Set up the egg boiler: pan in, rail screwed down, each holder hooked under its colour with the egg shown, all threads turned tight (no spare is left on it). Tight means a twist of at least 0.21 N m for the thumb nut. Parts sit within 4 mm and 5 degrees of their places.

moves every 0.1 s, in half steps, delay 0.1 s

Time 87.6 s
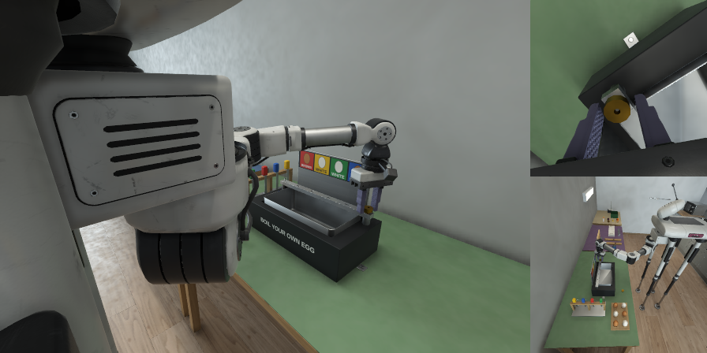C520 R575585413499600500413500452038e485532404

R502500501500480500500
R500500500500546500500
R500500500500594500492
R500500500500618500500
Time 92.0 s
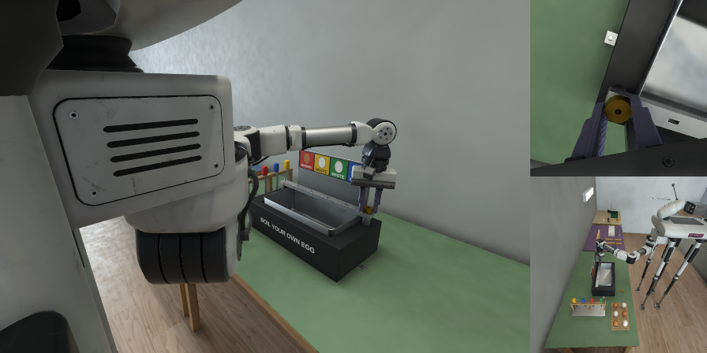C520 R576585413500600500406500534028e486532404

R500500500500538500500
R500500500500520500500
hold
hold
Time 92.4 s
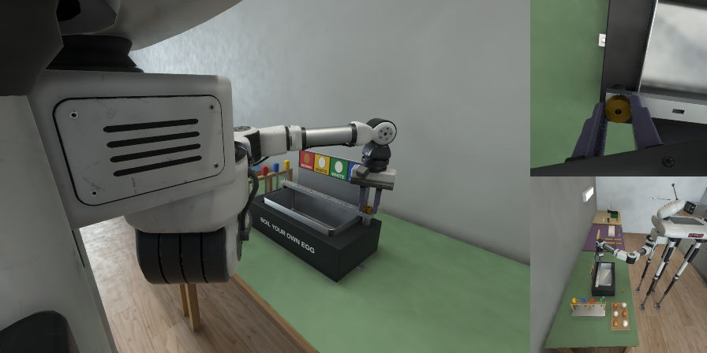C520 R576585413500600500413500550027e486532404

R498500499500538500500
R498500499500570500500
R499500502500556500500
R500500503500524500500
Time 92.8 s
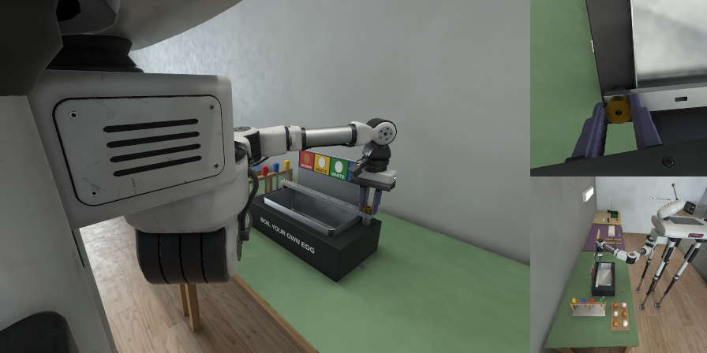C520 R576585412500600500433500574027e486532404

hold
hold
R499500502500502500510
R499500502500502500509
hold
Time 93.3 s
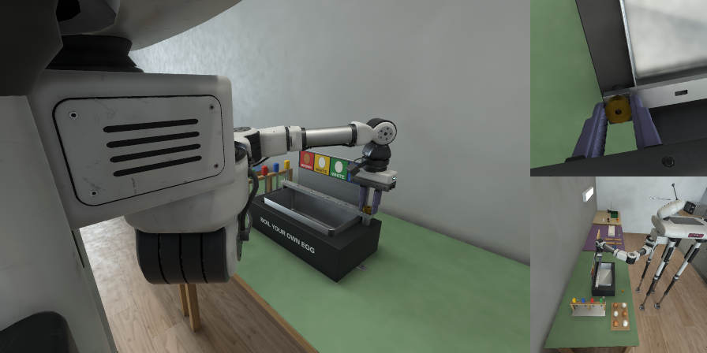C520 R576585412500600500435500576027e486533404

hold
R500496500
R501478498
R498460496
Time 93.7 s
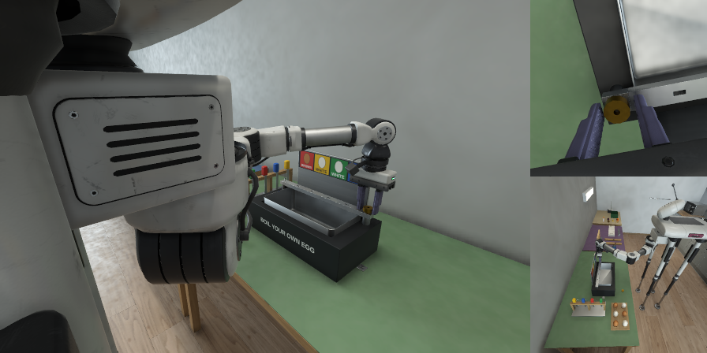C520 R575584413500600500435500576036e486532404

R486454489500498500500
R469462478500492500511
R446478459500478500500e448494502
R424494444500464500500
